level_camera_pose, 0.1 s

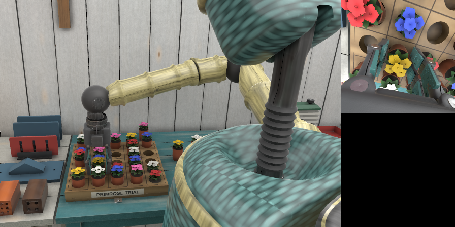R -209 562 930, 0 100 0, 98 0 18, 46. Base. Camera 1475, 2 37 93, 100 -5 0
R448641483500600500598500518046 B500500500

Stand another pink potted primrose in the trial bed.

R448639483499600501598500518053
